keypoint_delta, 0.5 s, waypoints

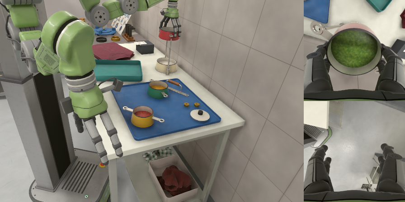R -112 373 399, 14 99 -2, 59 -10 -80, 126, tips 18 -74 147, 18 74 147, -18 74 147, -18 -74 147. L 135 350 1378, 0 100 0, -64 0 77, 117, tips 19 66 148, 18 -67 148, -18 -66 148, -18 66 148. Base. Camera 602, 3 53 84, 100 -6 0

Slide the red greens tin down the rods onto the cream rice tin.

R500500500500500500500500500 L502614500510500488490500511t498468502i503550501m504548501r503453501 B500500500
